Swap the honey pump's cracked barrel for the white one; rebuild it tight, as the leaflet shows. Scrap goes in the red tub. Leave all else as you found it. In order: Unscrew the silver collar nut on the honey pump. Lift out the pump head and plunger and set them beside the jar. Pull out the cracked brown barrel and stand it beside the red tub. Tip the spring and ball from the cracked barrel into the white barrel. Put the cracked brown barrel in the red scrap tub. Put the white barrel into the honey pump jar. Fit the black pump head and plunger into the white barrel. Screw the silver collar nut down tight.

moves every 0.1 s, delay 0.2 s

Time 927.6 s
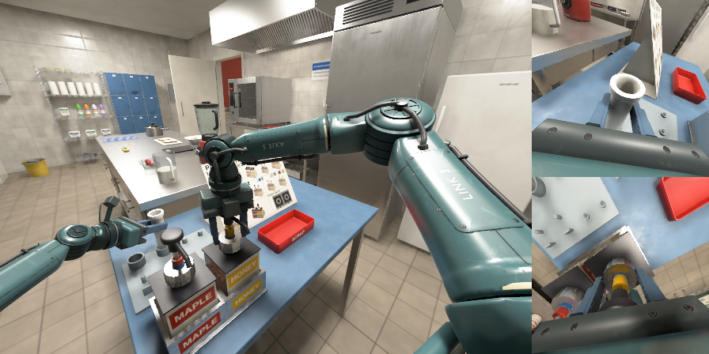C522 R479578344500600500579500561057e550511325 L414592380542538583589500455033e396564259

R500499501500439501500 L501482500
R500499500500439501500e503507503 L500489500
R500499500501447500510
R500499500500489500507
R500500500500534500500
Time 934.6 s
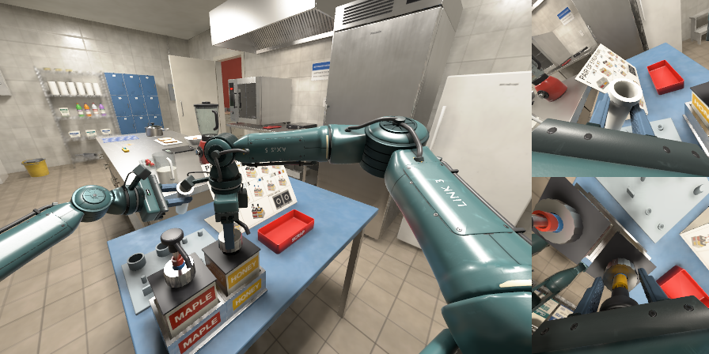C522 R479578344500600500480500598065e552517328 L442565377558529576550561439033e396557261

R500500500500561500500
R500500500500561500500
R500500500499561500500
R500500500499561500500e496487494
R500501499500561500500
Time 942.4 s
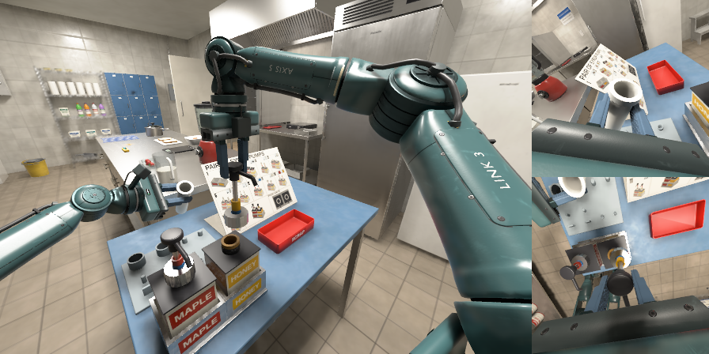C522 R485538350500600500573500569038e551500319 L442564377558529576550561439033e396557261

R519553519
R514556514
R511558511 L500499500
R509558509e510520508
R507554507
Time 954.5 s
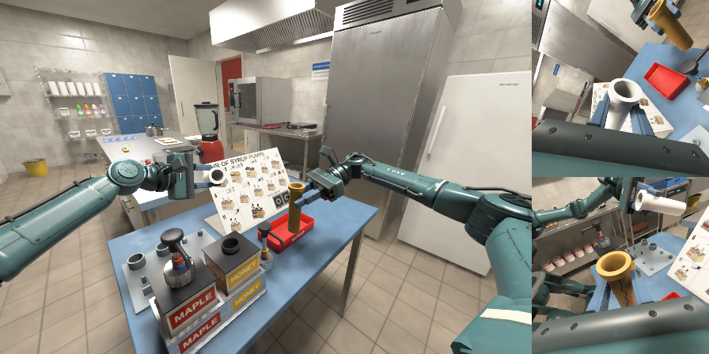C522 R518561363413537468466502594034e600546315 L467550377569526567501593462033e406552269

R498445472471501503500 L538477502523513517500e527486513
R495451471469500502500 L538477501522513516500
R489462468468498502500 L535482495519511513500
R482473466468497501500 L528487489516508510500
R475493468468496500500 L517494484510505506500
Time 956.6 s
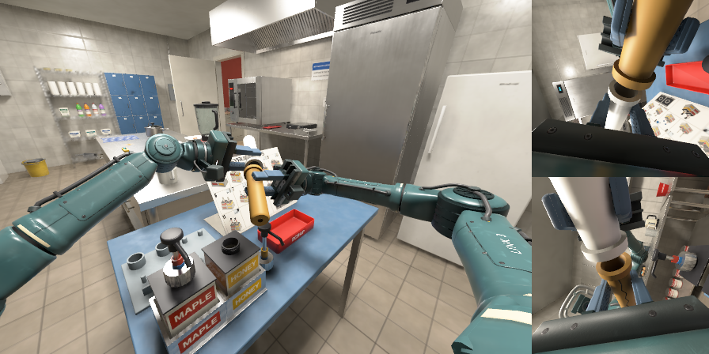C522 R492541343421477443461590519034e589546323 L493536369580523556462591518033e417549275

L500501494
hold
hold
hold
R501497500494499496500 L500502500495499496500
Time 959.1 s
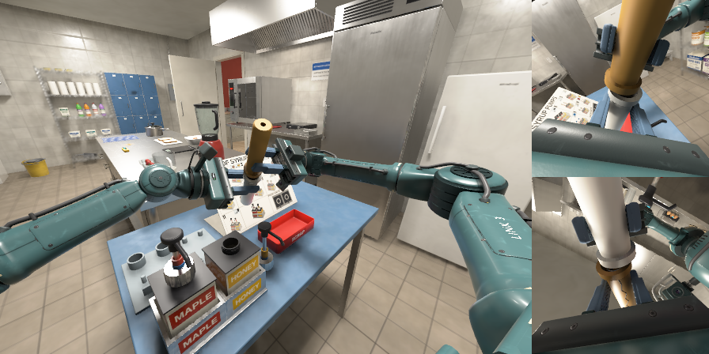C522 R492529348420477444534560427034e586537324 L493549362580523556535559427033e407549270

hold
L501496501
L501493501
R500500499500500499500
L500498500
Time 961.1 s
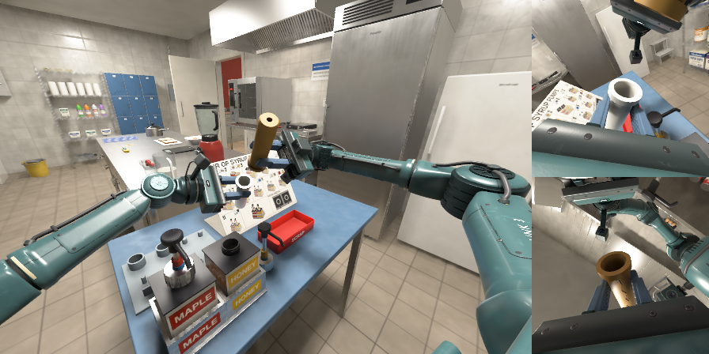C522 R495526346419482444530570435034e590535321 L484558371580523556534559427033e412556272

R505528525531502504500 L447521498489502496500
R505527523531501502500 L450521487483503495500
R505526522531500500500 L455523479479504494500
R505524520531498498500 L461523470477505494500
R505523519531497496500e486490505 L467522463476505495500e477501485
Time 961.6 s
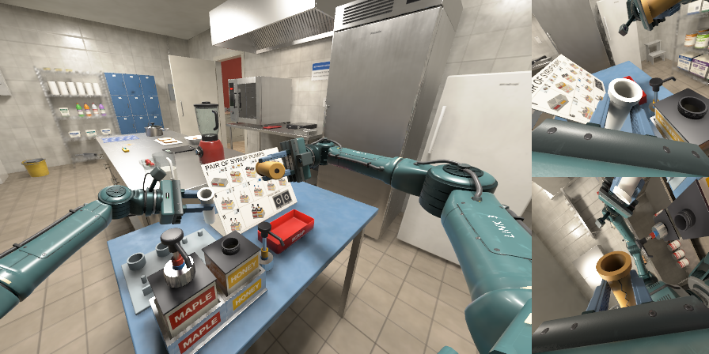C522 R498540359418508444522596481034e583536325 L458569370583528548535541416033e409560270

R505522518531495494500 L475520458478504497500
R505521517530494492500 L481516457481503498500
R505520516529492491500 L488513465486502499500
R505520516528491489500 L494508476492502499500
R506520516527490488500 L499504488496501500500
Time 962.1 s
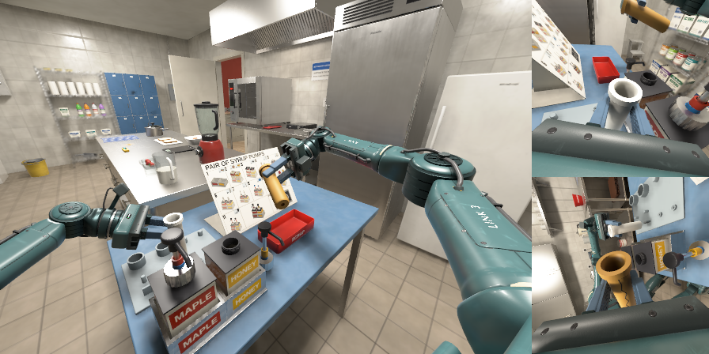C522 R501552369426546451530588537034e575532328 L443579350588537530531504405033e396562260

R507519516526489487500
R507519515525488486500
R507519515525487485500 L500500500
R507519515524485484500
R508518515522484484500e489487499
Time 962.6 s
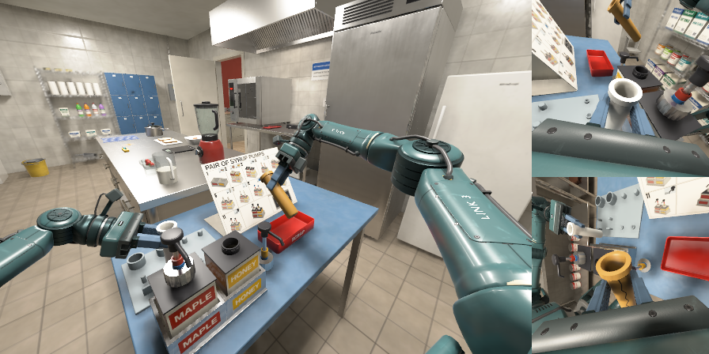C522 R505564378453584472533546582034e568525328 L442581346588538528530499405033e393563256

R507519516520483484500
R508520516519482483500
R508521516517480483500 L500500500
R508522516515478483500
R508525516513477483500
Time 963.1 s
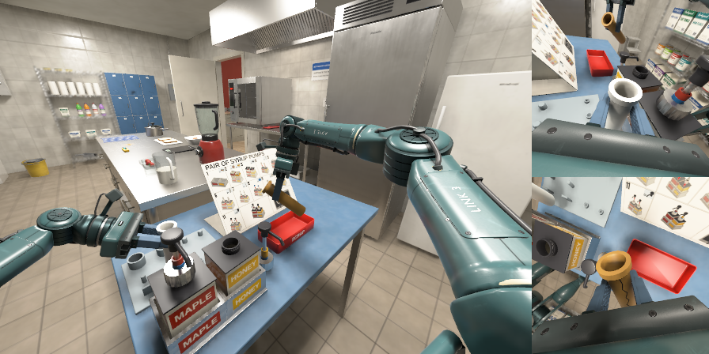C522 R509573385483598494513509599034e563521328 L442581346588538528530499405033e392563256

R508526516511476483500
R507528516508475484500
R507531515506474484500
R507534516504473485500
R506536515502474486500e489521505
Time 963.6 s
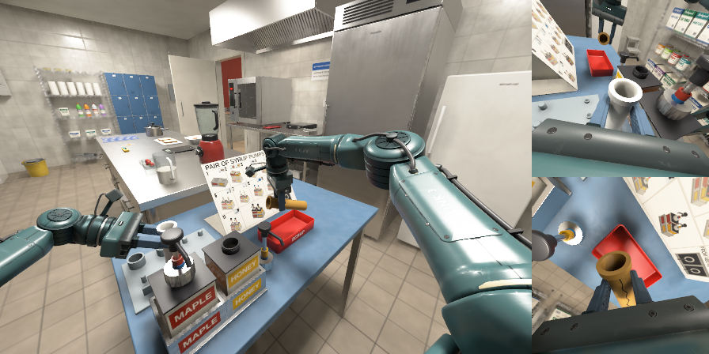C522 R514588395515598514463492593034e554525330 L442581346588538528530499405033e392563256

R505532512501480489500
R504524509500486492500
R502512505500492496500
hold
hold
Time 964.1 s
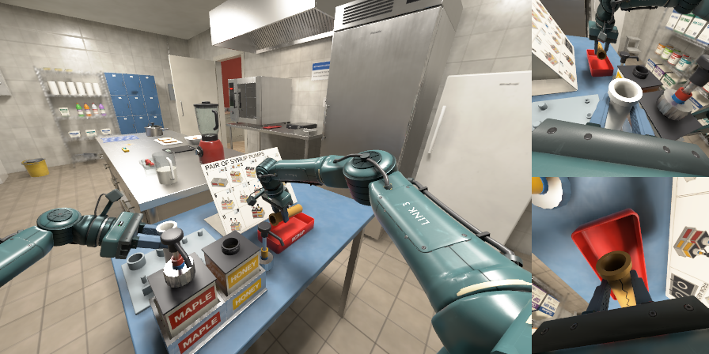C522 R516602400526594522435500576034e549533332 L442581346588538528530499405033e392563256

hold
R504506503
R509514507
R510522508
R508526507501500500500
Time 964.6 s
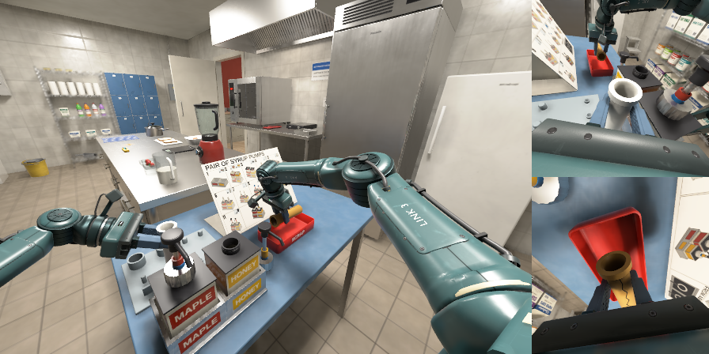C522 R518605402526594522434500575034e549535333 L442581346588538528530499405033e393563256

R505527504
R502526501
R500520500
R500513500
R500506500
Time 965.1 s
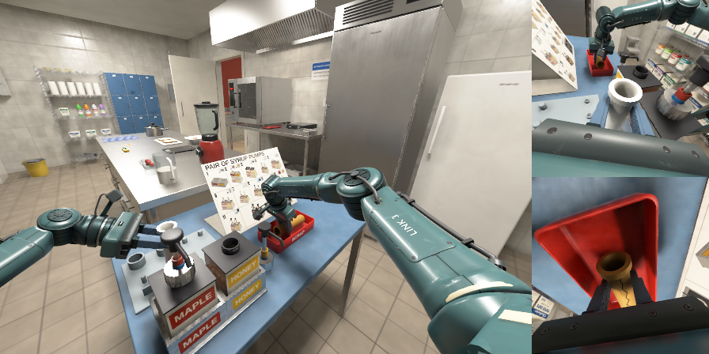C522 R520618404526594523434500575034e548542333 L442581346588538528530499405033e392563256

hold
hold
R500500500
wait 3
R500501500500500500516
hold
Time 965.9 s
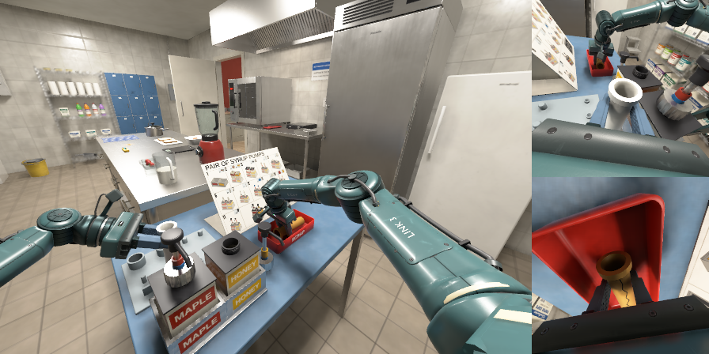C522 R520619404526594523434500575034e548543333 L442581346588538528530499405033e392563256

hold
hold
R500499500
R500492500
R500482500
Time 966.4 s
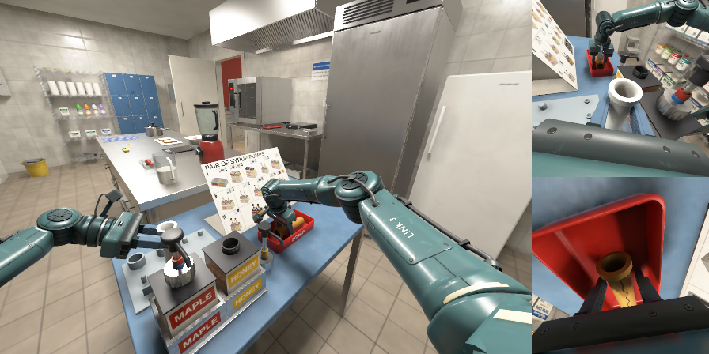C522 R520620404526594523434500575050e548543333 L442581346588538528530499405033e392563256

R498466498
R495454496500500500504
R485449489
R474452481
R466456474
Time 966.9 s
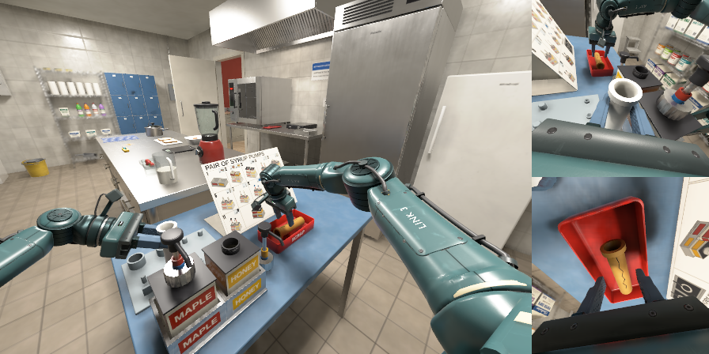C522 R519604403526594523434499575054e550536333 L442581346588538528530499405033e392563256

R462461471499500500503
R459465469498500501500
R457467468497500503500
R456469467495500505500e480483493
R456471467494501507504e479484492
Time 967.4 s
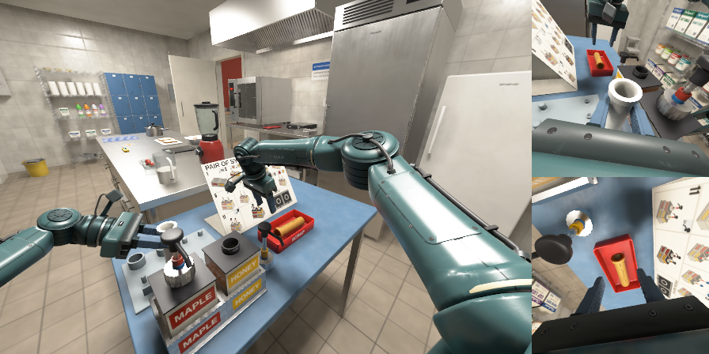C522 R499582388524594522434500575057e546523330 L442581346588538528530499405033e393563256

R455473466493501508500
R454474465493501508500
R452476464492501508500
R452478464492501508504
R453483465493501507500
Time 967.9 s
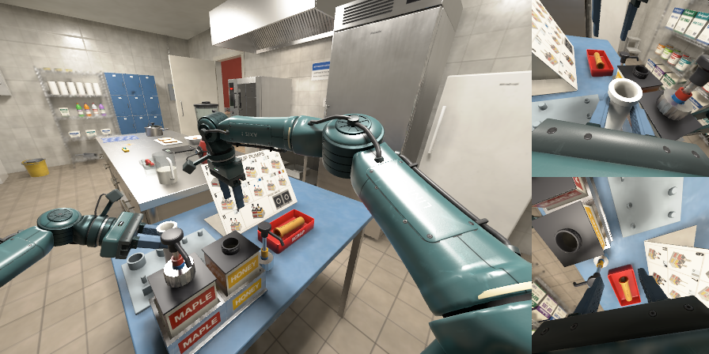C522 R475567370512599511435499576061e534516326 L442581346588538528530499405033e392563256

R456487467495500506500
R465492473496500505500
R476496481
R488498491499500502500
R495499497499500501500
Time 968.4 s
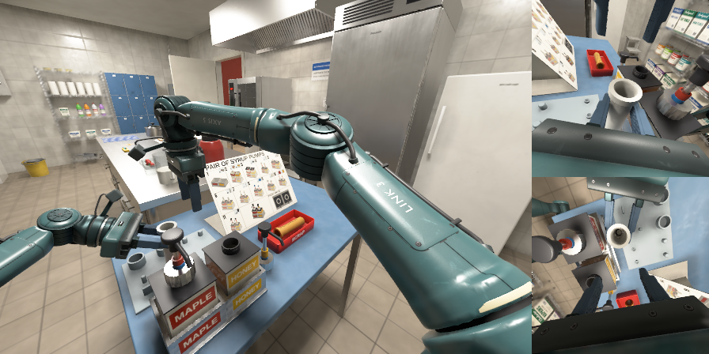C522 R453560354501600501436500577065e520515321 L442581346588538528530499405033e393563256

R500500500
hold
R500501500
R495503498
R488507494500500500494
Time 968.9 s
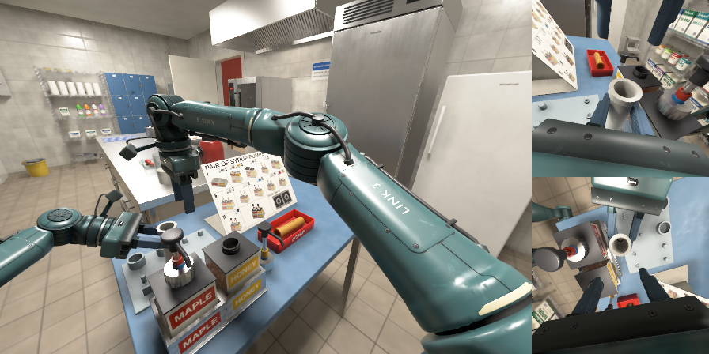C522 R451560352500600500436500577065e518515320 L442581346588538528530499405033e392563256

R481511490
R476514487500500500492
R480516490
R488518494
R495518498
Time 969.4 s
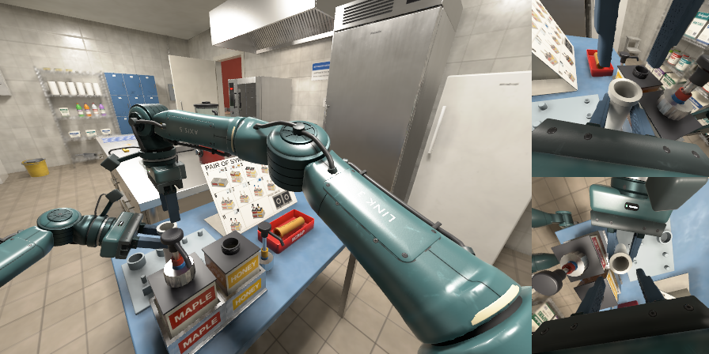C522 R442566347500600500436500577055e510519317 L442581346588538528530499405033e393563256

R498517499
R500511499
R500504500500500500497
hold
R500500500500500500460
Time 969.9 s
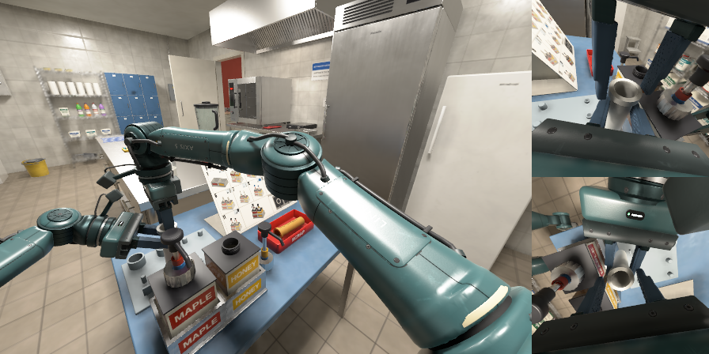C522 R440572346500600500436500577054e510522318 L442581346588538528530499405033e393563256

R500500500500500500460
R500499500500500500490
R500499500500500500490
R500500500500500500490
hold
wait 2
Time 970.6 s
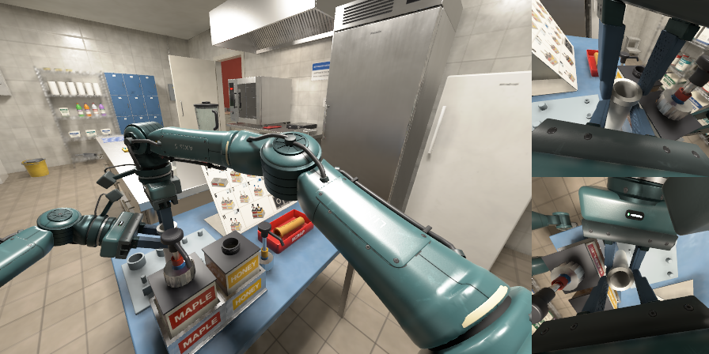C522 R440572347500600500436500577043e510522318 L442581346588538528530499405033e393563256

hold
L500500500500501500527
hold
hold
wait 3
L497500499
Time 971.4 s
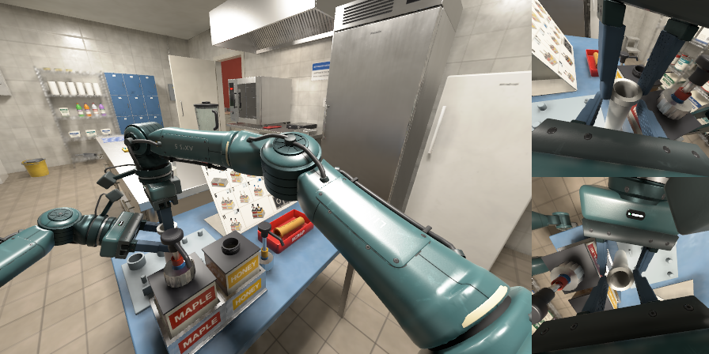C522 R440573347500600500436500577043e510522318 L442581346589538527529499404060e393563256

L488500496
L477500493
L468500491
R501496500500501500500 L467496490500500500507
R504488499500504500500 L473486491
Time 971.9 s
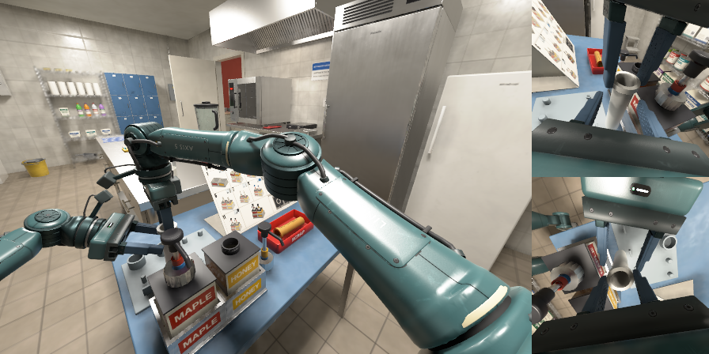C522 R440573347500600500436500577043e510522318 L435581344589538527530499404060e391563255

R508477499500508500500 L480472493500500500512e492484494
R513464499500513500500 L487457493e492478495
R518455500500519500500 L489449492500500500513e492474496
R522450499500523500500e517471494 L488447490
R527451499500526500500 L486453489500500500517
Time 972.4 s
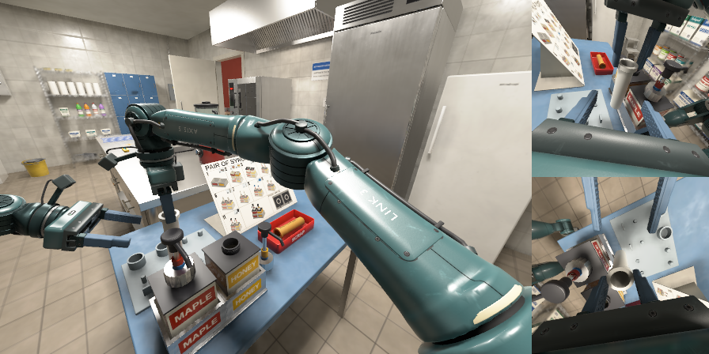C522 R444561346500600500448500586043e512517318 L424567340588538527530499405081e387557251

R532453498500528499500 L485463489
R537460498500528499500 L485473490500500500513
R543472498500526500500 L488479492
R546489498500524500500 L492484495
R542509498500521500500 L497491498
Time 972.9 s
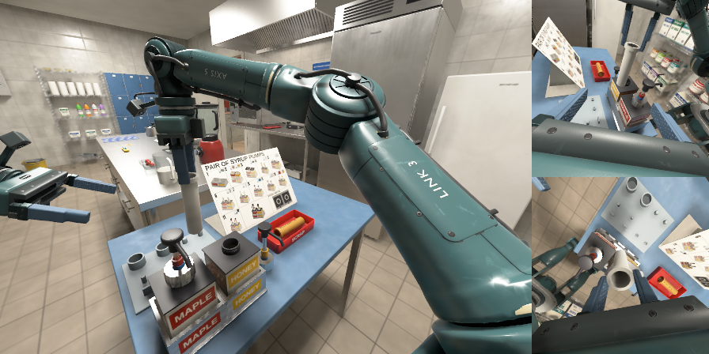C522 R461537345500600500495500600043e525503316 L416547334588538528530499405110e384547249

R532522499500517500500
R521523499499511500500e526502503
R512516499499506500500e514501501
hold
hold
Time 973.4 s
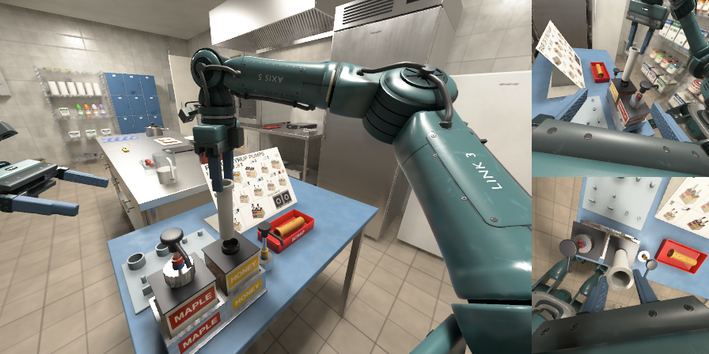C522 R479544344500600500526500597043e548500319 L415543333588538527530499405110e384544249

hold
R500501500500500499500
R500503500
R499505500499500498500
R499505500498500498500
R499505500
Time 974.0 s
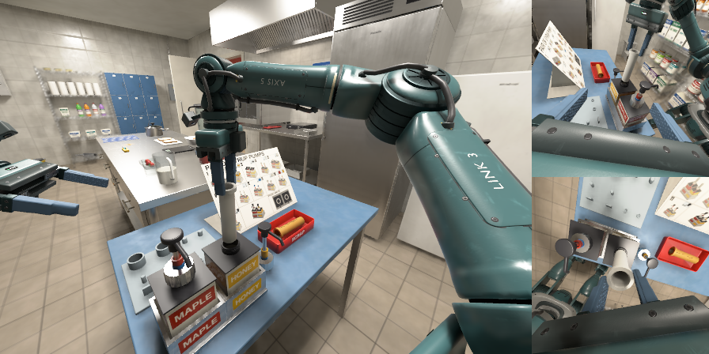C522 R479545345501600500526500596043e548501319 L415543333588538527530499405110e384544249

R500505500500500499500
R500505500
R500505500
R500505500
hold
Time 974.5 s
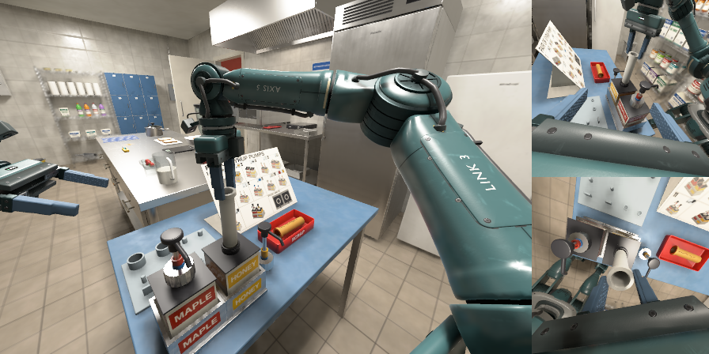C522 R479548345503600498526501596043e547502320 L415543333588538527530499405110e384544249

hold
hold
R500510500
R500521501
R500532501
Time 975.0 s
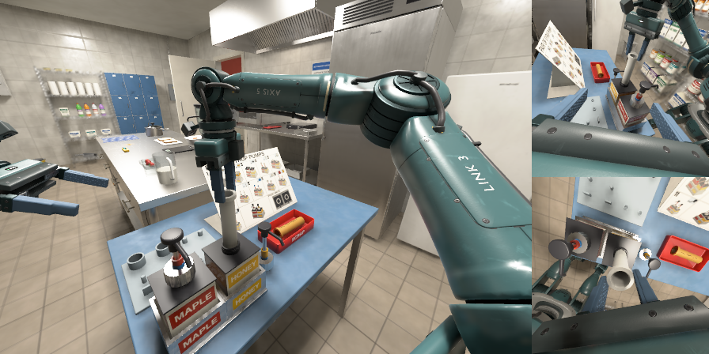C522 R479550344503600498526501596043e547503320 L415543333588538527530499405110e384544249

R500538500
R500543499
R500542500
R500537500e500512506
R500531500e499509505
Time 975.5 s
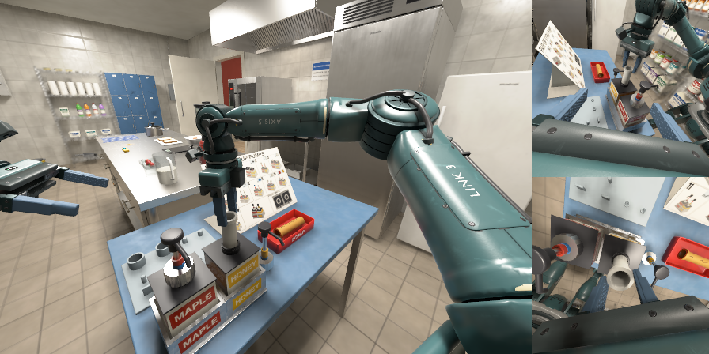C522 R479569344503600498526501596043e549510325 L415543333588538527530499405110e384544249

R500522500e499507504
R500514500e500505502
R500506500
R500502500
hold
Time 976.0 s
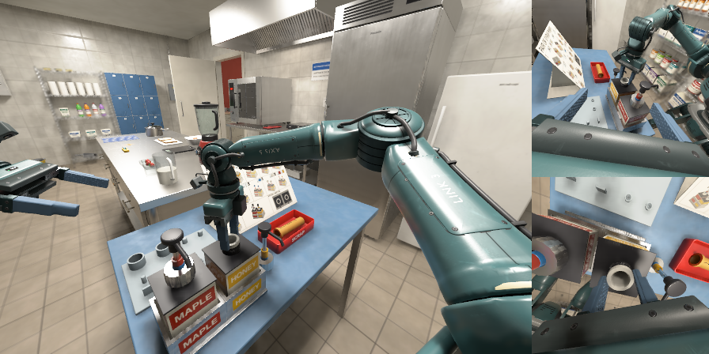C522 R479582345503600498526501596043e548514327 L415544333588538527530499405110e384545249

hold
R500501500500500500512
R500499500
R500491500500501500500
R502480501500502500503
R509471509500508500500
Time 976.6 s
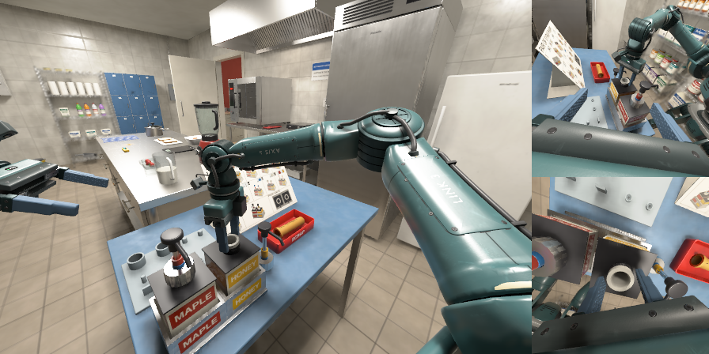C522 R479582345503600498526501596056e549514326 L415543333588538527530499405110e384544249

R519468519501516501500
R530477528501522501500
R536490534501525501505
R535507534501524501500e521503499
R529518529501521501500
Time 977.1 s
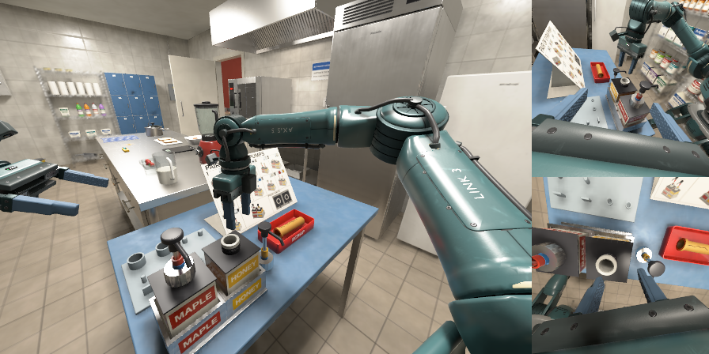C522 R488568354501600499550500587063e557510325 L415543333588538527530499405110e384544249

R520520519501514500500
R512517511501508500500
R505510505
R501503502500501500500
R500500500
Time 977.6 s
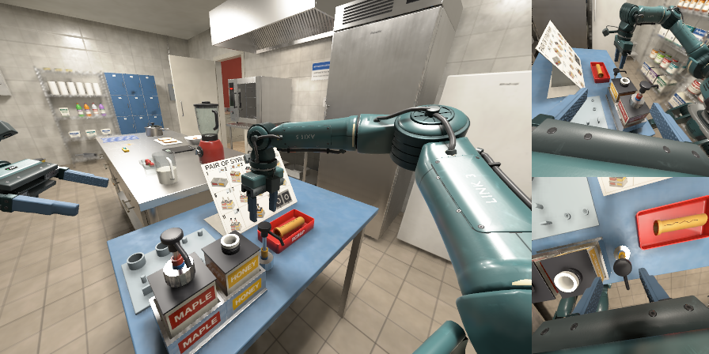C522 R500576365500600500572500569064e563514325 L415543333588538527530499405110e384544249

hold
R500502499500500500492
R500509500
R500517500500500500490
R500522501
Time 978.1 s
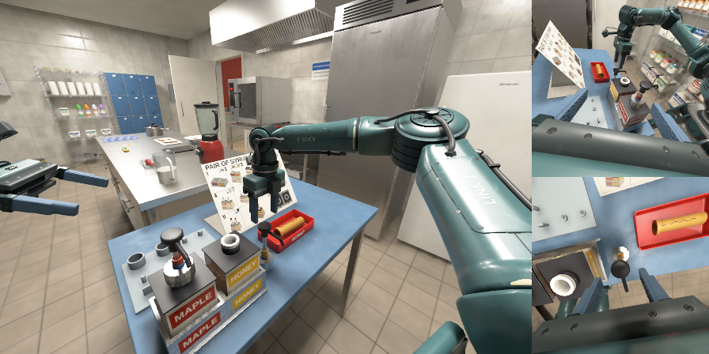C522 R500577365500600500572500569062e563514325 L415543333588538527530499405110e384544249

R500522501
R500521500
R500517500
R500510500
R500503500500500500497
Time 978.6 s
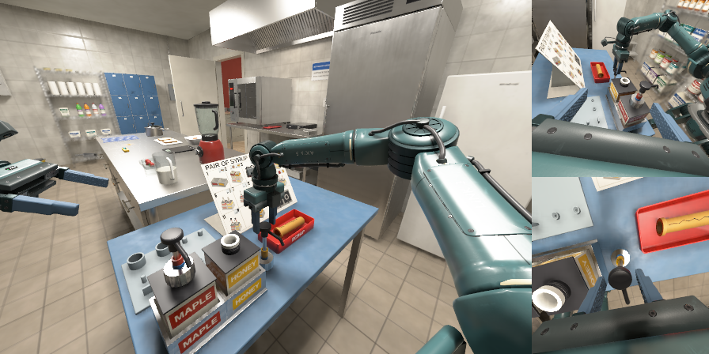C522 R500587365500600500572500569052e563518327 L415543333588538527530499405110e384544249

hold
R500500500500500500460
R500500500500500500460
R500500500500500500460
hold
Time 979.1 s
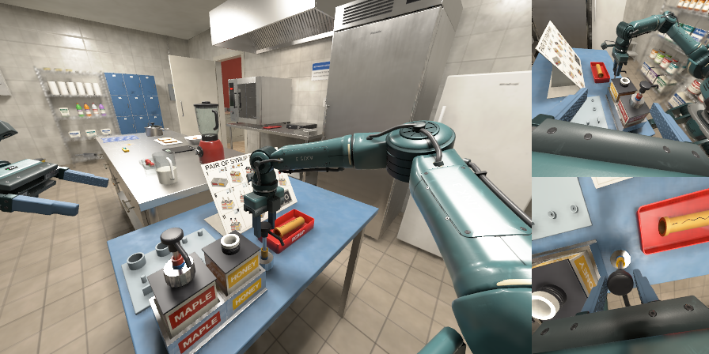C522 R500590365500600500572500569039e563519327 L415543333588538527530499405110e384544249

hold
hold
R500489500
R500476500
R499460499
R497449497e497478491
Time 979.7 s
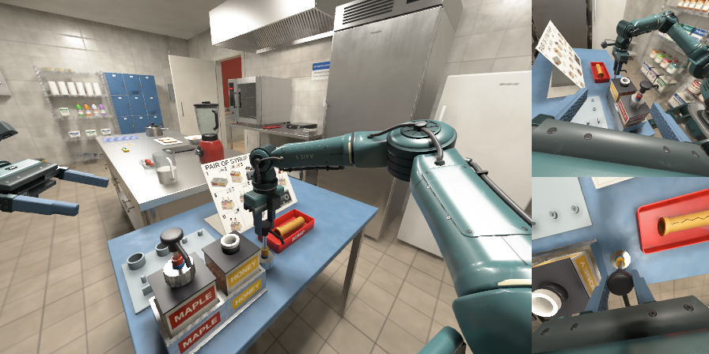C522 R500587365500600500572500569038e563518327 L415543333588538527530499405110e384544249

R495441495
R493439493
R490440490
R486442486
R480449480
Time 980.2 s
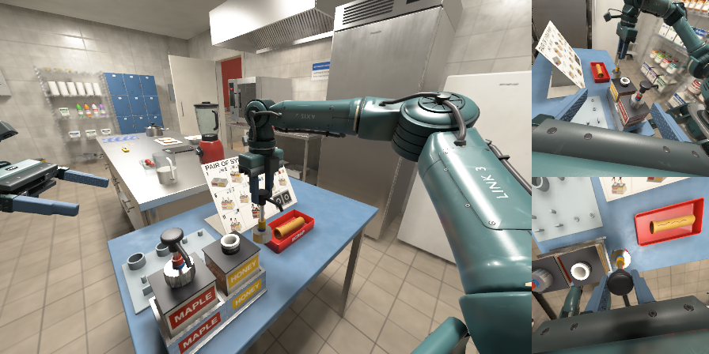C522 R497555362500600500572500569038e560506322 L415544333588538527530499405110e384544249

R475460475
R471484472e481486491
R470505471
R475513476
R482510483
